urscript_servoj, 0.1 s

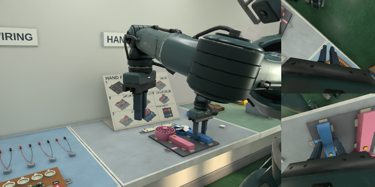R joints 93 29 -119 129 -106 67 -47, 291 -93 34, 1 -1 -100, 50 87 -1, 40. L joints 107 73 -93 117 100 -99 44, 380 328 233, 1 0 -100, 0 100 0, 12. Torso joints 384. Base. Camera 120 847 417, 44 -88 -21, -89 -45 1
servoj([1.6298, 0.4990, -2.0834, 2.2473, -1.8533, 1.1777, -0.8267]) # right
rq_move(161) # right
servoj([1.8652, 1.2812, -1.6278, 2.0428, 1.7445, -1.7280, 0.7713]) # left
rq_move(228) # left
set_torso([0.384])
set_base([0.000, 0.000, 0.0000])

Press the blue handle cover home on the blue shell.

servoj([1.6448, 0.5040, -2.0720, 2.2575, -1.8335, 1.1859, -0.8298]) # right
set_base([0.000, 0.000, 0.0002])
